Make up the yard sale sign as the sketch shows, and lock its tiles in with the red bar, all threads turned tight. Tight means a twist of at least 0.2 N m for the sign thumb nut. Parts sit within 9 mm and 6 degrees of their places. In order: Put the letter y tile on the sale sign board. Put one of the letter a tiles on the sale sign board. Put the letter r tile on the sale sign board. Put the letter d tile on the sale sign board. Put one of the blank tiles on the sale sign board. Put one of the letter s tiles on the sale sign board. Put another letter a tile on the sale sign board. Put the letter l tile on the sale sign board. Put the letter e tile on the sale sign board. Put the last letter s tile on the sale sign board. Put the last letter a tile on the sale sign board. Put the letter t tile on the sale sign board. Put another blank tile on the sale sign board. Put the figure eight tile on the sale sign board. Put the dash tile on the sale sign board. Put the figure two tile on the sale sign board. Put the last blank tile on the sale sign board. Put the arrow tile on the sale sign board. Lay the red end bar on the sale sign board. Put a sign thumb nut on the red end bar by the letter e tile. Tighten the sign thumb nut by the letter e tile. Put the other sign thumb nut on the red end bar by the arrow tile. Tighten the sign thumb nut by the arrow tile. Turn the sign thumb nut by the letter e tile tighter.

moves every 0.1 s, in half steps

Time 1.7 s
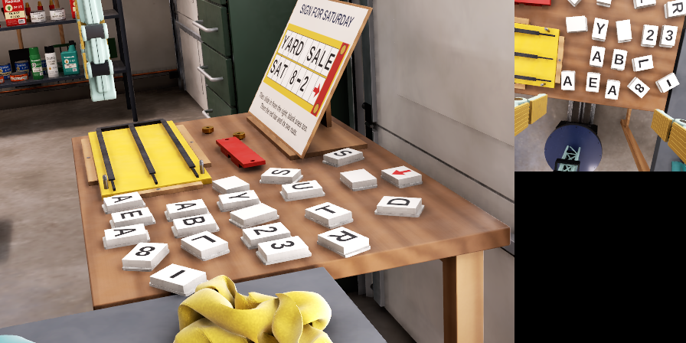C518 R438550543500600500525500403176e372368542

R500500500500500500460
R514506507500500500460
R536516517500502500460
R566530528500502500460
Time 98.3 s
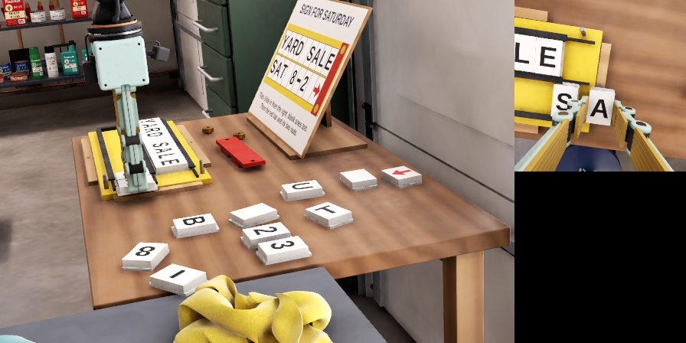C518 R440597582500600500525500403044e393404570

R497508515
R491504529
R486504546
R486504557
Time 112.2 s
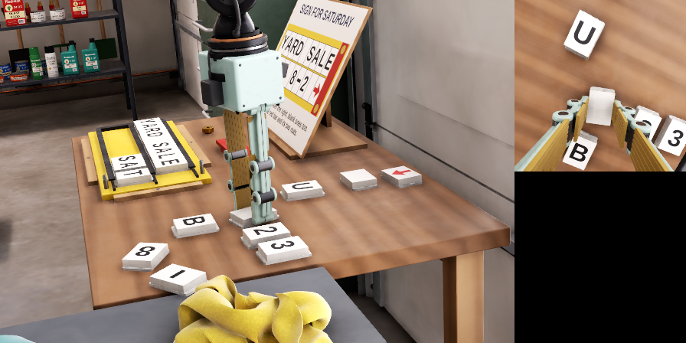C518 R491601544500600500551500414044e416426543

R500482500
R496466501
R482454513500502500500
R462452527498506501500
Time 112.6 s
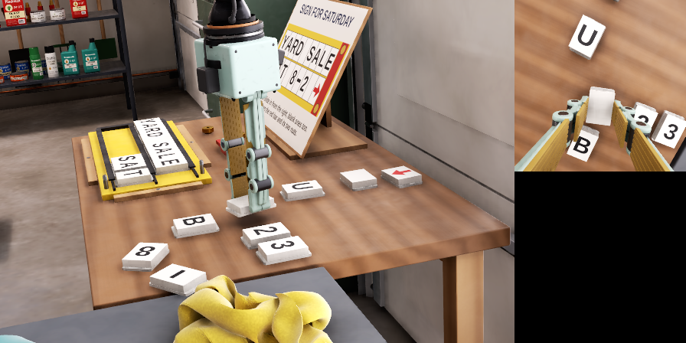C518 R490595545501600500550500413044e412421543

R440458543498510501500
R423470555500512503500
R414484560500512503500
R414494563501512504500
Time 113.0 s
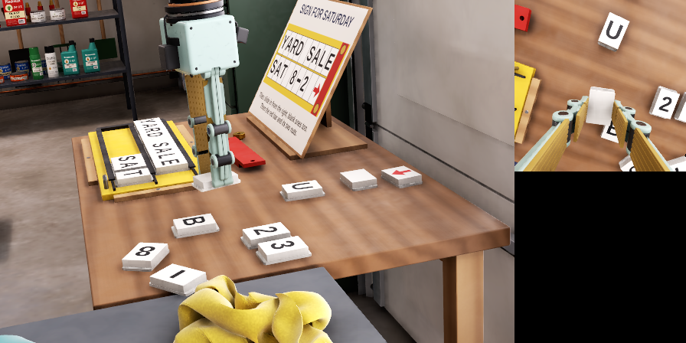C518 R474588556502600499543498410044e402409551

R414500563501514504500
R416502561501514504500
R413500561503512503500
R414500560504512505500
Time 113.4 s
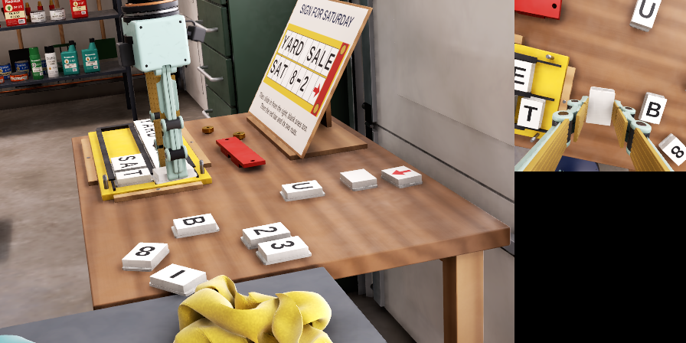C518 R456588570502600499533498406044e394403560

R422498556502512506500
R432504550501510504500
R450520537501508504500
R467532523503506503500
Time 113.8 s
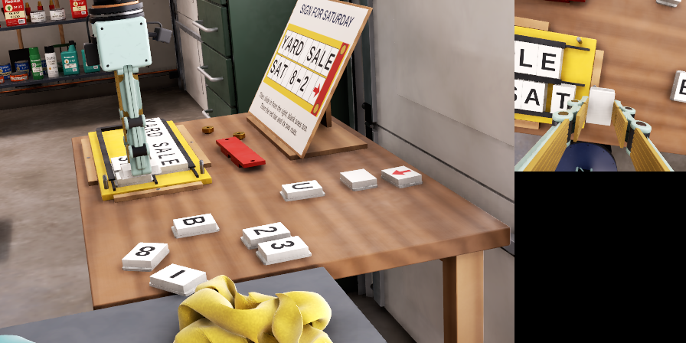C518 R441589580501600498526498403044e388400568

R485540510
R497534503
R502520499
hold
